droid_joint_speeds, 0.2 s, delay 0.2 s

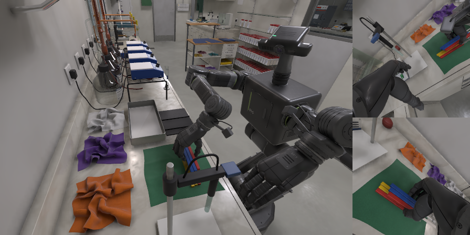R joints 110 -5 -90 82 -114 88 -95, 502 145 52, -1 -1 -100, 100 4 -1, 33, tips 15 15 124, 21 63 126, 5 63 125, -12 62 122, -27 92 108. L joints 112 87 -66 122 90 -92 35, 386 379 154, 0 0 -100, -100 0 0, 96, tips 15 12 123, 21 -106 124, 4 -106 125, -13 -107 122, -28 -104 102. Torso joints 207. Base. Camera 675 561 547, -23 -79 -57, -96 26 2

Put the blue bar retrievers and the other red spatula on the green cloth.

[-0.06, -0.15, -0.07, -0.17, -0.06, -0.09, -0.01, 0.81, 0.000, 0.000, 0.000, 0.000, 0.000, 0.000, 0.000, 0.000, 0.000, 0.000, 0.000, 0.000, 0.000, 0.000, 0.000, 0.00, 0.00, 0.00, 0.00, 0.00, 0.00, 0.00, 0.00, 0.000, 0.000, 0.000, 0.000, 0.000, 0.000, 0.000, 0.000, 0.000, 0.000, 0.000, 0.000, 0.000, 0.000, 0.000, 0.000, 0.000, 0.000, 0.00]
